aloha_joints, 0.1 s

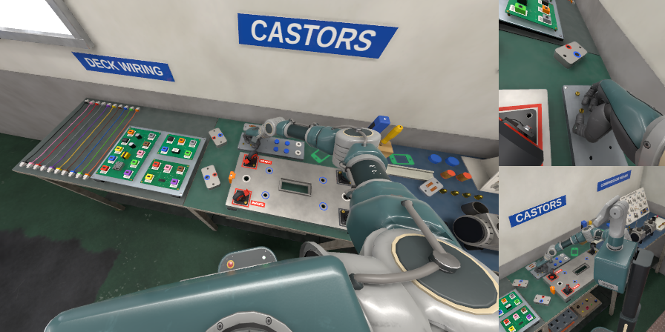R joints 60 32 -92 58 94 -26 -14, 642 -109 13, -8 10 -99, 83 55 -1, 10, tips 18 29 106, 18 64 108, 6 44 74, -10 40 66, -21 39 59. Torso joints 793. Base. Head -10 60. Camera 127 -9 717, 49 -9 -87, -17 -98 0
[1.052, 0.552, -1.610, 1.019, 1.634, -0.453, -0.236, 0.10, 0.018, 0.029, 0.106, 0.018, 0.064, 0.108, 0.006, 0.044, 0.074, -0.010, 0.040, 0.066, -0.021, 0.039, 0.059, 0.793, 0.000, 0.000, 0.000, -0.175, 1.046]

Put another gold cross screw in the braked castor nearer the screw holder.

[1.041, 0.545, -1.603, 1.003, 1.641, -0.447, -0.255, 0.10, 0.018, 0.030, 0.106, 0.018, 0.064, 0.108, 0.006, 0.044, 0.073, -0.010, 0.040, 0.065, -0.021, 0.039, 0.059, 0.793, 0.000, 0.000, 0.000, -0.173, 1.045]
